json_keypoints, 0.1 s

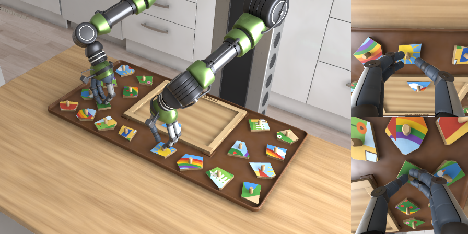R 438 -275 34, 0 0 -100, -11 -99 0, 1, tips 0 -10 146, 12 8 148, -12 8 148. L 521 26 53, 0 0 -100, -9 -100 0, 20, tips 0 19 146, 12 -18 146, -12 -18 147. Base. Camera 1420 594 963, -68 -40 -61, -53 85 4
{"right": {"points": [437.8, -274.9, 154.0, 439.2, -264.5, 34.0, 436.9, -285.6, 34.0], "thumb": [0.0, -10.0, 146.1], "index": [11.5, 8.3, 147.6], "middle": [-11.5, 8.3, 147.7]}, "left": {"points": [521.4, 26.2, 172.6, 519.6, 6.2, 52.6, 523.3, 46.2, 52.6], "thumb": [0.0, 19.1, 145.7], "index": [11.5, -18.2, 146.4], "middle": [-11.5, -18.2, 146.5]}, "base": [0.0, 0.0, 0.000]}

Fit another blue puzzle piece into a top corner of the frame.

{"right": {"points": [437.6, -275.4, 154.2, 439.0, -265.4, 34.3, 436.8, -285.5, 34.2], "thumb": [0.0, -7.1, 144.9], "index": [11.5, 7.2, 146.2], "middle": [-11.5, 7.2, 146.2]}, "left": {"points": [521.6, 26.1, 172.5, 519.8, 6.1, 52.5, 523.5, 46.1, 52.5], "thumb": [0.0, 19.2, 145.6], "index": [11.5, -18.3, 146.3], "middle": [-11.5, -17.4, 147.1]}}
